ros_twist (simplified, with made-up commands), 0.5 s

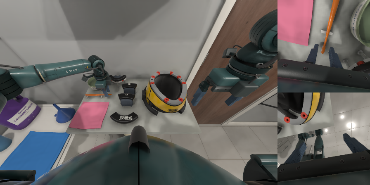R 302 -252 225, 0 0 -100, 0 -100 0, 110. L 517 204 40, 0 0 -100, 100 0 0, 32. Base. Head 0 47. Camera 109 0 479, 68 0 -73, 0 -100 0

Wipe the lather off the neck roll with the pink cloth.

right_twist: {linear: {x: 0.000, y: 0.000, z: 0.000}, angular: {x: 0.00, y: 0.00, z: 0.00}}
right_gripper: {position: 0.110}
left_twist: {linear: {x: -0.121, y: 0.055, z: 0.110}, angular: {x: 0.00, y: 0.01, z: 0.00}}
left_gripper: {position: 0.043}
cmd_vel: {linear: {x: 0.000, y: 0.000}, angular: {z: 0.000}}
head: {pan: 0.00, tilt: 0.00}
